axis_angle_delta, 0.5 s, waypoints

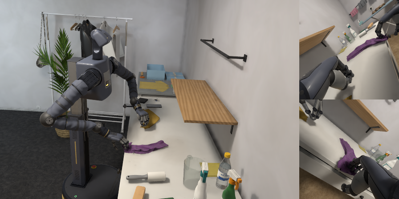R 292 -233 116, 32 5 -95, 93 16 32, 51, tips 15 14 124, 21 80 125, 4 82 125, -12 80 122, -28 82 109. L 381 57 158, 27 -29 -92, -62 68 -39, 0, tips 11 -42 121, 22 -48 125, 3 -51 126, -13 -51 122, -27 -53 109. Base. Camera 683 -1699 1042, -14 93 -35, 98 17 6

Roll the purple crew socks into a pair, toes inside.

right position: 0.3 0.1 -1.2; rotation: 0.17 -0.98 0.04 19.2; gripper: 4.1; thumb: 0.0 0.6 0.0; index: 0.0 -0.6 0.0; middle: 0.0 -0.5 0.0; ring: 0.0 -0.6 0.0; little: 0.0 -0.5 0.0
left position: 0.0 0.0 0.0; thumb: 0.0 -0.1 0.0; index: 0.1 -0.1 0.1; middle: 0.0 0.2 -0.1; ring: 0.0 0.0 0.0
base: 0.0 0.0 0.0
